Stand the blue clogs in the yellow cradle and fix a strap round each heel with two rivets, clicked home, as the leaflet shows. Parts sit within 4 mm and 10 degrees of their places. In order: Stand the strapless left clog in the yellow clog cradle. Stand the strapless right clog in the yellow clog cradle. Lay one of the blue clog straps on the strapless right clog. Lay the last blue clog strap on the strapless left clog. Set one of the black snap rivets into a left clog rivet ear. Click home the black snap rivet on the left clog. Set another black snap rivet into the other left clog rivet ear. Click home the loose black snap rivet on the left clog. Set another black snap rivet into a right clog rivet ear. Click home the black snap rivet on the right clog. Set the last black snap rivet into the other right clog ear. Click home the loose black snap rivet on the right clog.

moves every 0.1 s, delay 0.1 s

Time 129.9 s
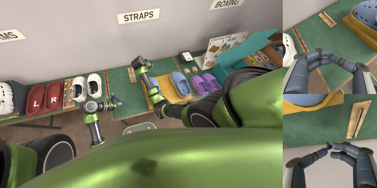C566 R511669387494587549402504481007t500486630i512514631m488508630e535646285 L455663311516573566589517459000t500506628i512497630m488497630e450647202

R565480469496490481500
R564484466495490479500
R563488464493490476500
R561494460491488471500
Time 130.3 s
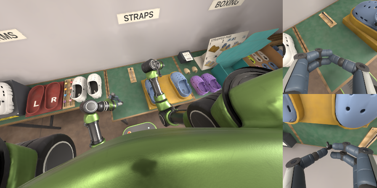C566 R535662376509589544409525467007t500486630i512514631m488508630e543650274 L455663311516573566589517459000t500506628i512497630m488497630e450647203

R558500457489486467500
R551509453486483462500
R545518452483482458500
R536527452482480456500
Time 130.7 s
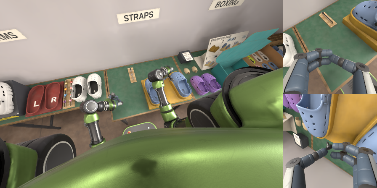C566 R555663360539585535434552446007t500486630i512514631m488508630e550652257 L455663311516573566589517459000t500506628i512497630m488497630e450647203

R529533456482479458500
R524535464484481465500
R522535474487485473500
R520530486492491484500
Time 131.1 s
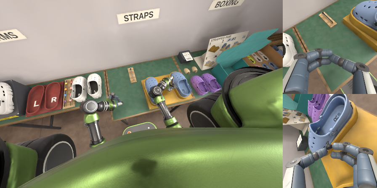C566 R567674345569565532479560423007t500486630i512514631m488508630e559649237 L455663312516573566589517459000t500506628i512497630m488497630e450647203

R518525495
R512514500
hold
R501501500
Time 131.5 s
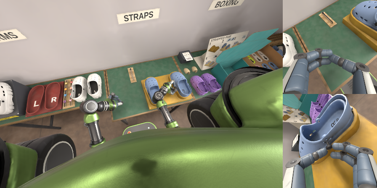C566 R573682343573559533490558419007t500486630i512514631m488508630e560647231 L455663311516573566589517459000t500506628i512497630m488497630e450647203

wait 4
R499500500
hold
hold
R500499500
hold
hold
hold
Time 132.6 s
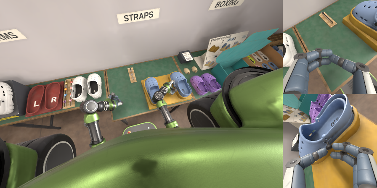C566 R573682344573560533489558419007t500486630i512514631m488508630e560647231 L455663311516573566589517459000t500506628i512497630m488497630e450647203

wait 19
R503501500500499500500
R505501501
R506501501
R505500500
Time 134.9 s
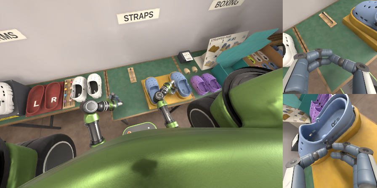C566 R574682344573560533490558419007t500486630i512514631m488508630e560647231 L455663311516573566589517459000t500506628i512497630m488497630e450647203

R504500500
R504500500
R503500501
R503499501
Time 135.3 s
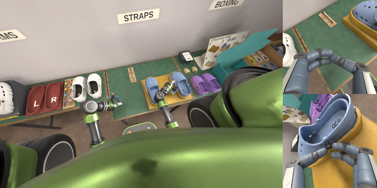C566 R575683344573560533490558419007t500486630i512514631m488508630e559647230 L455663311516573566589517459000t500506628i512497630m488497630e450647203

R503499501
R504499500
R504500500
R504500500
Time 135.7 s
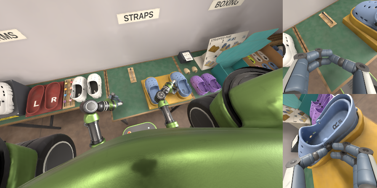C566 R576682345573560533490558419007t500486630i512514631m488508630e558647230 L455663311516573566589517459000t500506628i512497630m488497630e450647203

R504500500
R503499500
R502499500
hold
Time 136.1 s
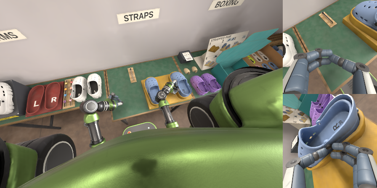C566 R578682345573560533490558419007t500487629i512513631m488508630e558647229 L455663311516573566589517459000t500506628i512497630m488497630e450647203

hold
hold
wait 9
Ri500499500
Rt500499500i500501500m500501500
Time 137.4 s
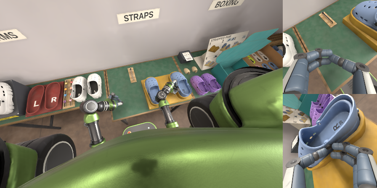C566 R578682345573560533490558419007t500487629i512513631m488508630e558647229 L455663311516573566589517459000t500506628i512497630m488497630e450647203

Rt500497500i500503500m500503500
Rt500495500i500505500m500505500
hold
Rt500498500i500501500m500506500
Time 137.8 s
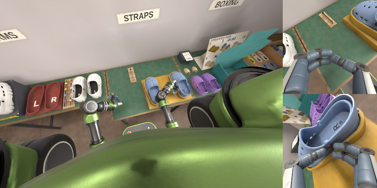C566 R578682345573560533490558419013t500483629i512517631m488511630e557647229 L455663311516573566589517459000t500506628i512497630m488497630e450647203

hold
R499500499m500504501
R497500499
R495500498499499501500
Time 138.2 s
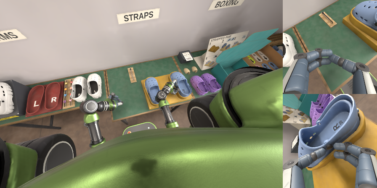C566 R578682345573560533490558419017t500482629i512517630m488516630e557647229 L455663311516573566589517459000t500506628i512497630m488497630e450647203

R492498498498496505500
R490497498497493510500t500505500i500495500m500495500
R490496499496491515500
R492495500496490516500t500505500i500495500m500495500
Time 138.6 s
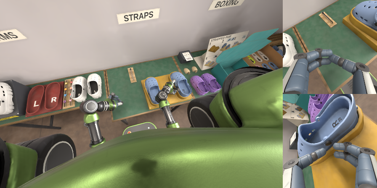C566 R575682344566566535490554417013t500484629i512515631m488515631e558646228 L455663311516573566589517459000t500506628i512497630m488497630e450647203

R495495500496491514500t500505500i500495500m500495500
R497496501498493511500t500505500i500495500m500495500
R500498501t500505500i500495500m500495500
R503499501t500505500i500495500m500495500
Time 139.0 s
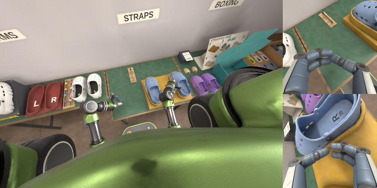C566 R572681345551577538490549413001t500490629i512509631m488509631e555645223 L455663311516573566589517459000t500506628i512497630m488497630e450647203

R505499501t500501499i500499499m500498499
R506501501t500507496i500495497m500494497
R507503501t500513491i500490494m500490494
R508505501t500517486i500486491m500486491
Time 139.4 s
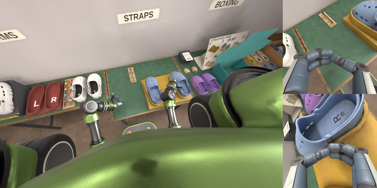C566 R574681345550578539490549413000t500495628i512505629m488504630e554645223 L455663311516573566589517459000t500506628i512497630m488497630e450647203

R509506502t500512490i500489494m500489493
R510507502t500507495i500494498m500493496
R512508503t500502500i500498502m500498499
R512509503t500498502i500502505m500501501
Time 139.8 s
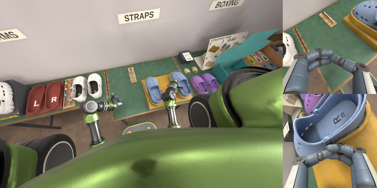C566 R577682346550577539490550414000t500499624i512501624m488501628e553645223 L455663312516573566589517459000t500506628i512497630m488497630e451647204

Rt500495504i500504507m500503502
R509508502t500495503i500505507
R504508501
R500507499t500495503m500501501
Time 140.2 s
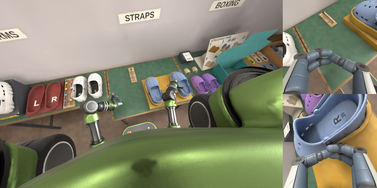C566 R578683347551577539491550414000t500498624i512501623m488504629e553645224 L456663312517573566589517459000t500506628i512497630m488497630e452647204

R495506498i500506507
R493503497t500496503
R491498497t500497502
R491492497t500501500i500501501m500499499
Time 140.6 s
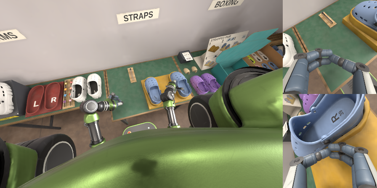C566 R574684345550577539490549414000t500493627i512506629m488505630e553645223 L455663311516573566589517459000t500506628i512497630m488497630e449647203

R492491497t500509495i500493497m500493496
R495492498t500515489i500487492m500488492
Rt500514489i500488492m500488492
Rt500508494i500493496m500492495
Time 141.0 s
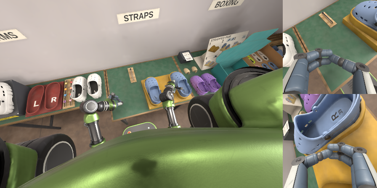C566 R572681345550578539490549414000t500499624i512502628m488502628e555645223 L455663312516573566589517459000t500506628i512497630m488497630e450647203

Rt500503498i500497499m500496498
Rt500499501i500500501m500499500
Rt500495503i500503502m500503502
Rt500495503i500504502m500503502
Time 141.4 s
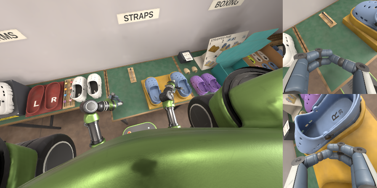C566 R571681345550578539490549413000t500497625i512503629m488502629e555645223 L455663311516573566589517459000t500506628i512497630m488497630e450647203

Rm500503501
hold
Rt500501499i500498499m500499499
Rt500509493i500492495m500493495
Rt500515488i500487491m500487491
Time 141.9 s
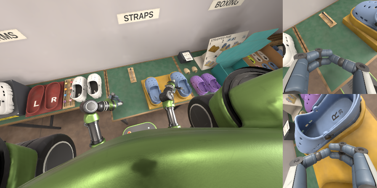C566 R571681345550578539490549413000t500494627i512505630m488505630e555645223 L455663311516573566589517459000t500506628i512497630m488497630e450647203

Rt500513490i500489493m500489493
Rt500507496i500494497m500494497
Rt500502499i500498499m500497499
Rt500499502i500501501m500501501
Rt500495503i500504502m500503502
R499496499t500495503m500504502
R495485499t500492503i500507502m500507502
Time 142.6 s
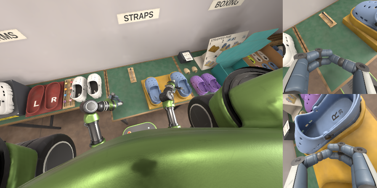C566 R571681345550578539490549413000t500497625i512504629m488503629e555645223 L455663311516573566589517459000t500506628i512497630m488497630e450647203

R490471499500500501500t500487503i500512502m500513502
R484458505501502505500t500485502i500514501m500514501
R477453514503504511500m500511500
R465458530506507520500
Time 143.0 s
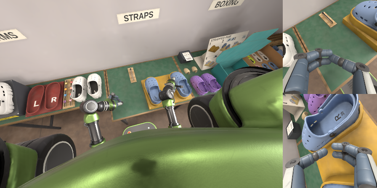C566 R568672345548579539489549414013t500484629i512515631m488514632e557645224 L455663312516573566589517459000t500506628i512497630m488497630e450647203

R455469543508510528500t500499500m500502499
R447481551508512533500
R443490552506512534500
R440497551504512532500i500499499
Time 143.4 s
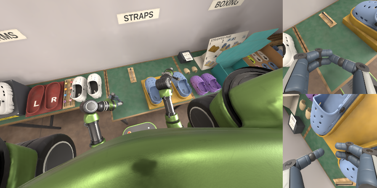C566 R553661358527587542464549421024t500479629i512520631m488520631e554650243 L455663311516573566589517459000t500506628i512497630m488497630e450647203

R439503548502512530500t500501500
R438509545500512528500
R437513543499513527500
R436515542498513525500
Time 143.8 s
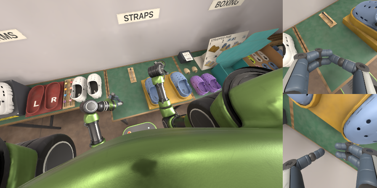C566 R531661376499591542436532430023t500479629i512520630m488520631e547651266 L455663311516573566589517459000t500506628i512497630m488497630e450647203

R435517540498514523500
R434519539498515522500
R434520537498517521500
R434522536498518520500
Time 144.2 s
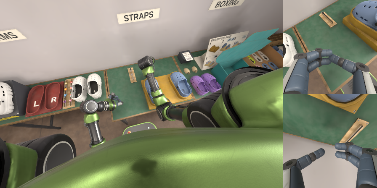C566 R507668392480589542419509443023t500480629i512519630m488520631e538647284 L455663311516574566589517459000t500506628i512497630m488497630e450647202

R435524535499518519500
R438528532500518518500
R444531528500517517500
R457534520500513513500
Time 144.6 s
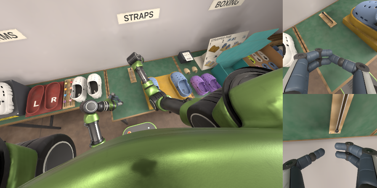C566 R483677405470583546408487462023t500480629i512519630m488520631e526639298 L455663311516573566589517459000t500506628i512497630m488497630e450647202

R472534512501509509500
R487533505
R496529501
R500518500
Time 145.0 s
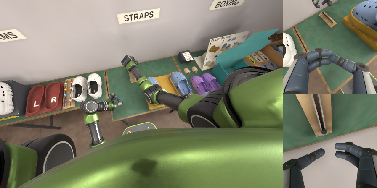C566 R470689411466579551406476475023t500480629i512519630m488520631e519632305 L455663311516573566589517459000t500506628i512497630m488497630e450647202

R501508499
hold
hold
hold
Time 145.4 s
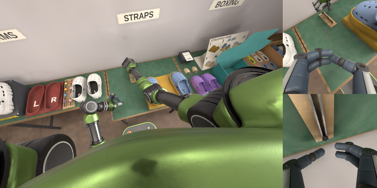C566 R470694411466579551406476475023t500480629i512519630m488520631e519632306 L455663311516573566589517459000t500506628i512497630m488497630e450647202

hold
hold
R502499499
hold
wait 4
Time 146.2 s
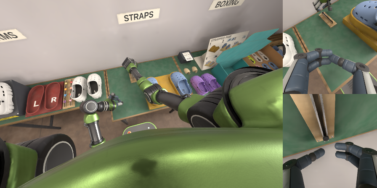C566 R470694411466579551406476475023t500480629i512519630m488520631e519632306 L455663311516573566589517459000t500506628i512497630m488497630e450647202

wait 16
R501503498
R501507497500501501500
R502510497
R501509498
R501508499
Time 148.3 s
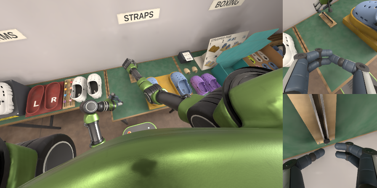C566 R470696410465579551406475475023t500480629i512519630m488520631e519632306 L455663311516573566589517459000t500506628i512497630m488497630e450647202

R501507499
R501506499
R501505499
hold
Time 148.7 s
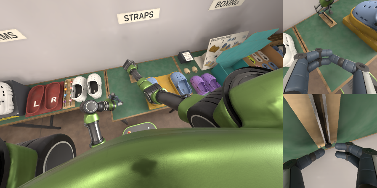C566 R471699410465579551406475475023t500480629i512519630m488520631e519632306 L455663311516573566589517459000t500506628i512497630m488497630e450647202

hold
hold
Rt500504500i500495500m500495500
hold
Rt500504500i500495500m500495500
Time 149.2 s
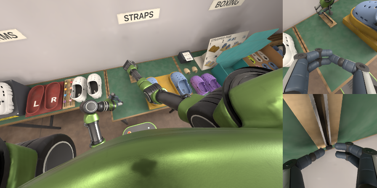C566 R471700410465579551406475475021t500480629i512519630m488519631e519631306 L455663311516573566589517459000t500506628i512497630m488497630e450647202

Rt500504500i500495500m500495500
Rt500504500i500495500m500495500
Rt500504500i500495500m500495500
Rt500499500i500501500m500495500
